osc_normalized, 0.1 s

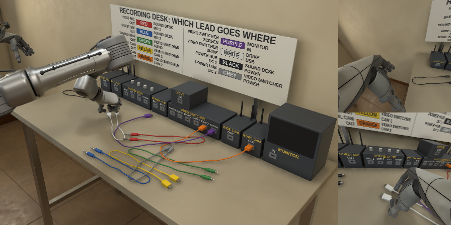R 640 -23 897, 19 38 -91, 89 -46 -1, 15, tips 16 28 122, 18 72 124, 7 47 80, -11 43 71. L 501 438 1093, 27 -32 -91, -77 -64 0, 104, tips 9 10 133, 25 -112 135, 6 -113 135, -11 -113 131. Base. Camera -207 -1187 1609, 65 61 -45, 68 -73 0

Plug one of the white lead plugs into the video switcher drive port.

[0.007, 0.001, -0.007, 0.000, 0.000, 0.000, 0.79, 0.001, -0.028, 0.004, -0.006, 0.035, 0.011, 0.000, -0.006, 0.012, 0.000, -0.001, 0.008, 0.000, 0.000, 0.000, 0.000, 0.000, 0.000, -1.00, 0.000, 0.000, 0.000, 0.000, 0.000, 0.000, 0.000, 0.000, 0.000, 0.000, 0.000, 0.000, 0.000, 0.000, 0.000]
